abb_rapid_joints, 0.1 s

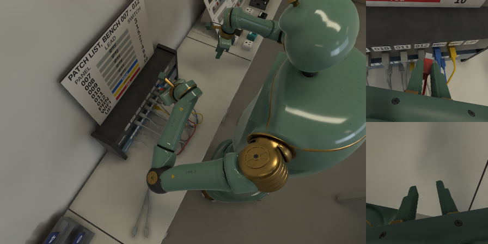R joints 17 46 -12 129 105 -137 66, 376 -298 156, 16 7 -98, 42 -91 0, 33. L joints 60 29 -69 125 59 -108 96, 475 50 227, 67 -22 -71, -32 -95 -1, 14. Torso joints 374. Base. Camera 165 437 998, 21 -35 -91, -88 -47 -2
T_ROB_R: MoveAbsJ [16.6,46.3,-12.1,128.8,105.2,-137.4,65.9], vmax, fine, tool0;
T_ROB_R: g_MoveTo 32.7;
T_ROB_L: MoveAbsJ [60.0,29.3,-69.3,125.4,58.9,-107.5,95.8], vmax, fine, tool0;
T_ROB_L: g_MoveTo 13.7;
Set_torso [374.2];
Set_base [0.0,0.0,0.0];

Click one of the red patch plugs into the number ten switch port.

T_ROB_R: MoveAbsJ [16.5,46.3,-12.0,128.9,105.3,-137.4,65.8], vmax, fine, tool0;
T_ROB_L: MoveAbsJ [60.2,18.1,-73.1,117.6,55.6,-112.9,102.8], vmax, fine, tool0;
T_ROB_L: g_MoveTo 0.0;
